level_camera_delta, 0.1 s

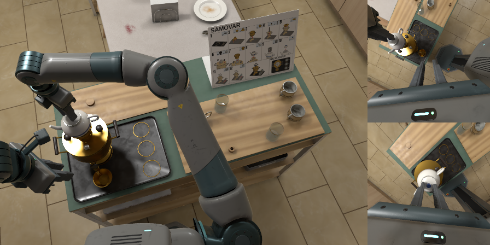R -379 902 441, 0 100 0, 85 0 -53, 27. L -323 798 218, 15 97 19, 79 0 -61, 26. Base. Camera 1294, 0 91 41, 100 0 0

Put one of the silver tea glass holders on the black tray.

R524472507500500500500 L500500500 B500500500
